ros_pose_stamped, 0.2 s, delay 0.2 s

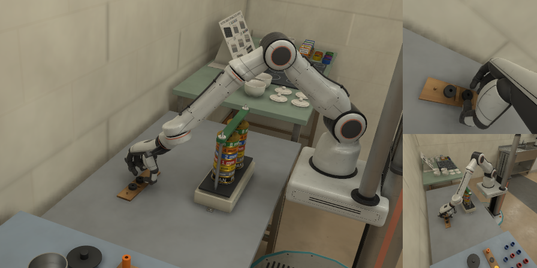R 709 221 762, 4 -3 -100, 94 -34 5, 21, tips 24 37 155, 24 96 157, 9 62 105, -14 57 94, -30 55 85. Base. Camera 60 1488 1688, 29 -84 -45, -93 -37 9
pose: {position: {x: 0.7088, y: 0.2210, z: 0.7623}, orientation: {x: 0.819, y: 0.573, z: 0.009, w: 0.023}}
gripper: {position: 0.0207}
thumb: {thumb_x: 0.0239, thumb_y: 0.0367, thumb_z: 0.1551}
index: {index_x: 0.0245, index_y: 0.0956, index_z: 0.1569}
middle: {middle_x: 0.0087, middle_y: 0.0616, middle_z: 0.1055}
ring: {ring_x: -0.0139, ring_y: 0.0573, ring_z: 0.0938}
little: {little_x: -0.0303, little_y: 0.0552, little_z: 0.0847}
base: {forward: 0.0000, left: 0.0000, turn_left: 0.000}

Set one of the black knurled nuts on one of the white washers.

pose: {position: {x: 0.7095, y: 0.2212, z: 0.7479}, orientation: {x: 0.819, y: 0.573, z: 0.011, w: 0.024}}
gripper: {position: 0.0208}
thumb: {thumb_x: 0.0239, thumb_y: 0.0361, thumb_z: 0.1551}
index: {index_x: 0.0245, index_y: 0.0956, index_z: 0.1568}
middle: {middle_x: 0.0087, middle_y: 0.0616, middle_z: 0.1057}
little: {little_x: -0.0295, little_y: 0.0556, little_z: 0.0847}
